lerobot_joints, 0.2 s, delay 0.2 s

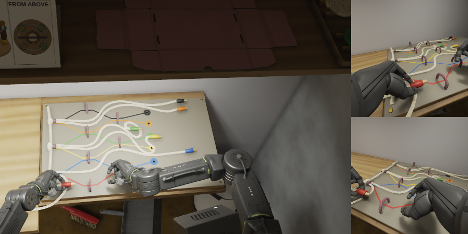R joints 75 15 -89 108 29 -72 120, 489 131 57, 8 57 -82, 99 -14 0, 12, tips 13 22 104, 13 57 105, 5 36 63, -8 34 56, -17 32 50. L joints 95 80 -114 106 112 -25 16, 503 291 39, -4 -57 -82, -100 8 0, 5, tips 14 -27 105, 13 -50 106, 6 -38 52, -8 -37 47, -18 -35 43. Torso joints 688. Base. Camera -134 275 1385, 50 -27 -82, -28 -95 14
{"right_j1.pos": 74.8, "right_j2.pos": 14.6, "right_j3.pos": -89.4, "right_j4.pos": 108.1, "right_j5.pos": 29.4, "right_j6.pos": -71.5, "right_j7.pos": 120.3, "right_grip.pos": 15, "right_thumb_x.pos": 12.8, "right_thumb_y.pos": 21.8, "right_thumb_z.pos": 104.2, "right_index_x.pos": 13.2, "right_index_y.pos": 56.8, "right_index_z.pos": 104.9, "right_middle_x.pos": 5.2, "right_middle_y.pos": 36.3, "right_middle_z.pos": 62.6, "right_ring_x.pos": -8.3, "right_ring_y.pos": 33.9, "right_ring_z.pos": 55.9, "right_little_x.pos": -17.5, "right_little_y.pos": 32.4, "right_little_z.pos": 50.2, "left_j1.pos": 95.2, "left_j2.pos": 79.5, "left_j3.pos": -114.1, "left_j4.pos": 106.0, "left_j5.pos": 111.6, "left_j6.pos": -25.4, "left_j7.pos": 15.7, "left_grip.pos": 6, "left_thumb_x.pos": 13.8, "left_thumb_y.pos": -26.9, "left_thumb_z.pos": 105.0, "left_index_x.pos": 13.0, "left_index_y.pos": -50.3, "left_index_z.pos": 105.7, "left_middle_x.pos": 5.5, "left_middle_y.pos": -38.1, "left_middle_z.pos": 52.4, "left_ring_x.pos": -8.1, "left_ring_y.pos": -36.6, "left_ring_z.pos": 46.8, "left_little_x.pos": -18.4, "left_little_y.pos": -35.0, "left_little_z.pos": 43.1, "t1.pos": 688.2, "forward.pos": 0.0, "left.pos": 0.0, "turn_left.pos": 0.0}

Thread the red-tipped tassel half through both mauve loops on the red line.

{"right_j1.pos": 72.8, "right_j2.pos": 8.4, "right_j3.pos": -90.5, "right_j4.pos": 100.7, "right_j5.pos": 26.8, "right_j6.pos": -70.0, "right_j7.pos": 120.8, "right_grip.pos": 15, "right_thumb_x.pos": 12.9, "right_thumb_y.pos": 21.5, "right_thumb_z.pos": 104.2, "right_index_x.pos": 13.2, "right_index_y.pos": 56.9, "right_index_z.pos": 104.9, "right_middle_x.pos": 5.2, "right_middle_y.pos": 36.3, "right_middle_z.pos": 62.8, "right_ring_x.pos": -7.6, "right_ring_y.pos": 33.9, "right_ring_z.pos": 55.5, "right_little_x.pos": -17.2, "right_little_y.pos": 32.4, "right_little_z.pos": 50.2, "left_j1.pos": 93.3, "left_j2.pos": 76.3, "left_j3.pos": -115.1, "left_j4.pos": 107.4, "left_j5.pos": 109.4, "left_j6.pos": -22.2, "left_j7.pos": 17.1, "left_grip.pos": 0, "left_thumb_x.pos": 14.8, "left_thumb_y.pos": -33.9, "left_thumb_z.pos": 103.0, "left_index_x.pos": 14.0, "left_index_y.pos": -43.1, "left_index_z.pos": 103.7, "left_middle_x.pos": 5.5, "left_middle_y.pos": -37.1, "left_middle_z.pos": 55.4, "left_ring_x.pos": -8.1, "left_ring_y.pos": -35.3, "left_ring_z.pos": 50.0, "left_little_x.pos": -17.4, "left_little_y.pos": -34.0, "left_little_z.pos": 45.1, "t1.pos": 688.2, "forward.pos": 0.0, "left.pos": 0.0, "turn_left.pos": 0.0}
